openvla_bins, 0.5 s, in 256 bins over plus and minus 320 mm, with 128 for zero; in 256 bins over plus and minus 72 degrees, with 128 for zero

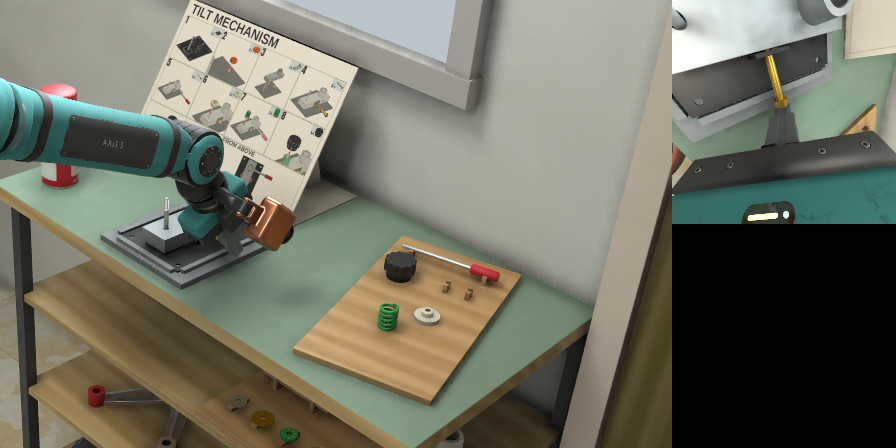R -164 36 1793, 23 62 75, 63 -68 38, 0. Camera 962, 10 -87 -49

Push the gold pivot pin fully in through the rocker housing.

123 125 132 128 128 128 1
